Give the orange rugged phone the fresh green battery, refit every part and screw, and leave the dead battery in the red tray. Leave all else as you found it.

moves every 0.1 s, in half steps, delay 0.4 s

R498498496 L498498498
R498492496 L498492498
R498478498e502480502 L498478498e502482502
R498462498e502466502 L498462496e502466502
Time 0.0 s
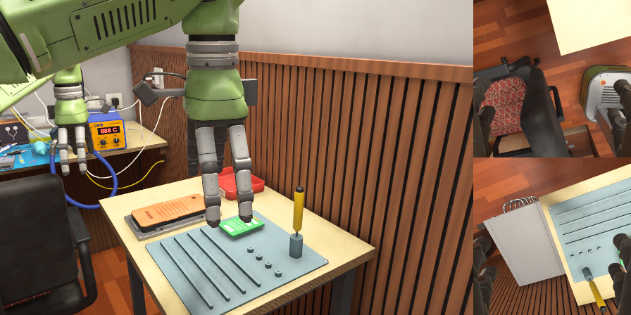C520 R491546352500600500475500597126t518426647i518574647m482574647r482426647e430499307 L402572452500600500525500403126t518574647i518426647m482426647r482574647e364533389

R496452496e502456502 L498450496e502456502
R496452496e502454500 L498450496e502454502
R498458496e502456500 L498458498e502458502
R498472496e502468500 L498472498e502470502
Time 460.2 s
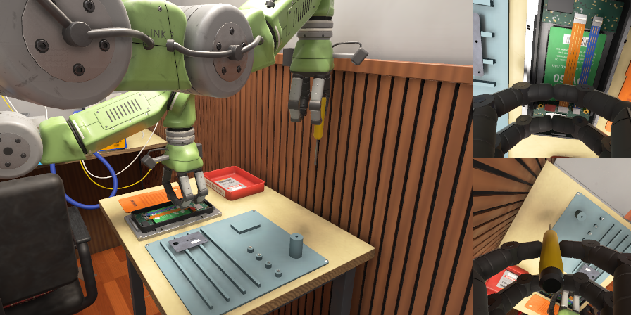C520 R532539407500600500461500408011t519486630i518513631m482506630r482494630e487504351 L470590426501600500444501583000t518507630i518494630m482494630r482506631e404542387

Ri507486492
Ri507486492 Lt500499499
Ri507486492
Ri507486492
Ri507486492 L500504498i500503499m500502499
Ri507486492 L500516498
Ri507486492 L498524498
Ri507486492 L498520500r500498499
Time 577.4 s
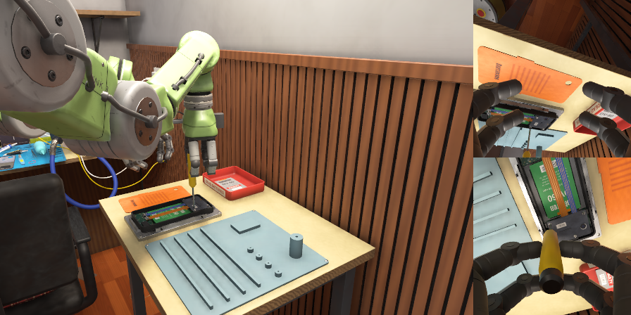C520 R479573428500600500465500594011t519486630i518513631m482506630r482494630e460524354 L443581466534590474561500579060t518538638i518462639m482461639r482538639e395533410

R480498495500386500500
R480498491500384500500
R482498490500384500500
R484498486500384500500
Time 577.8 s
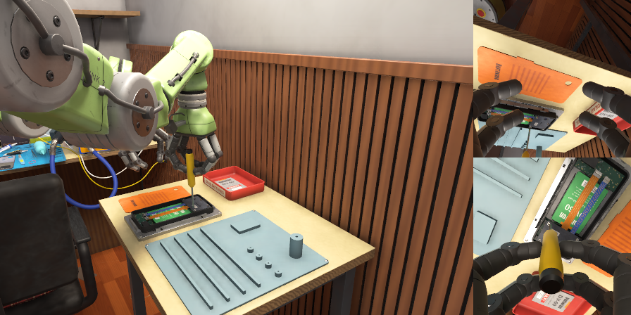C520 R475573431500600500407500536011t519486630i518513631m482506630r482494630e459522356 L443581466534590474561500579060t518538638i518462639m482461639r482538639e395533410

R486496482500386500500
R491498480500386500500
R495498480500384500500
R499498478500384500500
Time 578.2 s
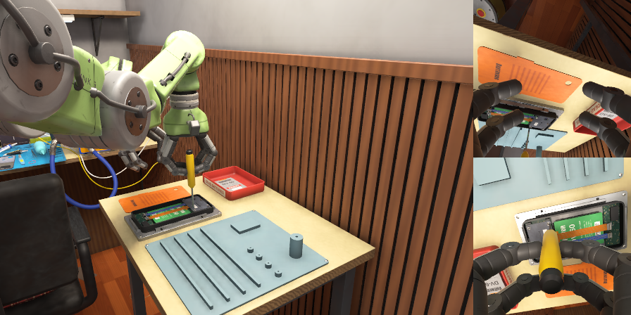C520 R471572429500600500417500444011t519486630i518513631m482506630r482494630e456522354 L443581466534590474561500579060t518538638i518462639m482461639r482538639e395533410

R503498478500384500500
R507498480500384500500
R510498482500384500500
R514498484500386500500
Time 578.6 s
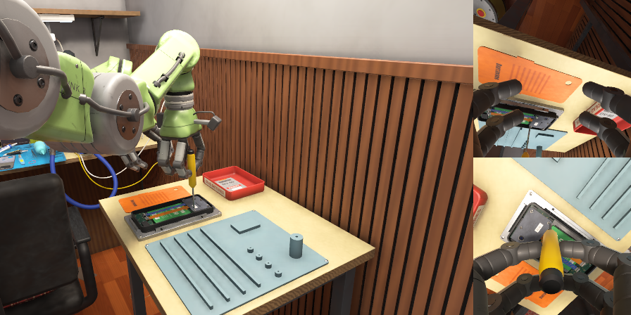C520 R470572425501600500487500401011t519486630i518513631m482506630r482494630e455522350 L443581466534590474561500579060t518538638i518462639m482461639r482538639e395533410

R516498486500388500500
R514496490500404500500
R510496494500426500500
R506498496500458500500
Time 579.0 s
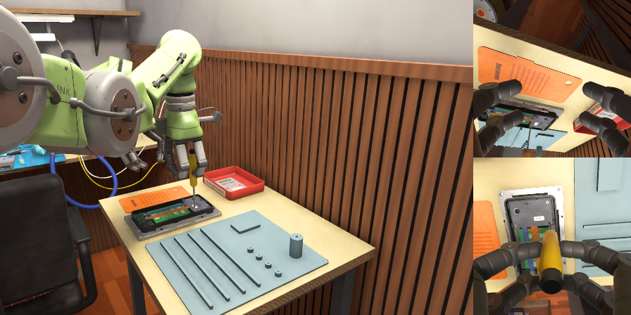C520 R471572422500600500557500418011t519486630i518513631m482506630r482494630e455521347 L443581466534590474561500579060t518538638i518462639m482461639r482538639e395533410

R502500496500484500500
hold
hold
R500498498
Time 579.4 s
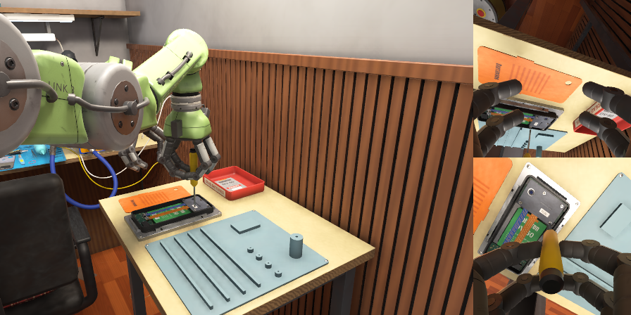C520 R474572421500600500595500468011t519486630i518513631m482506630r482494630e456519346 L443581466534590474561500579060t518538638i518462639m482461639r482538639e395533410

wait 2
R500502498
R500504498
R500504498
R500504498
